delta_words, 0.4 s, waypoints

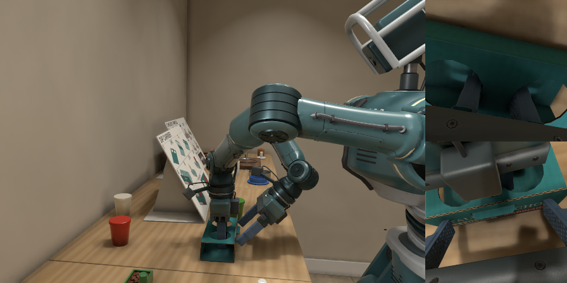R 84 337 814, -68 73 8, 11 0 99, 110. L 33 370 819, 5 100 0, 12 0 99, 30. Base. Camera 384, 0 13 99, 100 -2 0

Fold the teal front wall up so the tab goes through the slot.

R right 5 down 1 near 1 tipaway 0 L right 1 up 1 tipright 1 open 10 B500500500
